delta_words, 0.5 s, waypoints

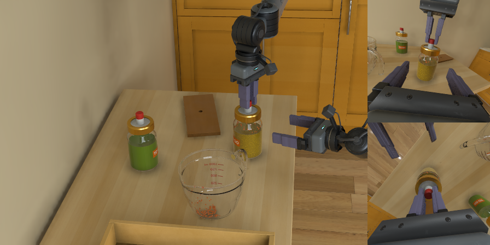R 134 833 1465, 0 100 0, -69 0 -72, 20. L 230 887 1401, -83 10 55, 56 0 83, 94. Base. Camera 1003, -3 52 85, 100 5 0

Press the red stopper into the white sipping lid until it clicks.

R down 3 tipaway 0 open 13 L right 0
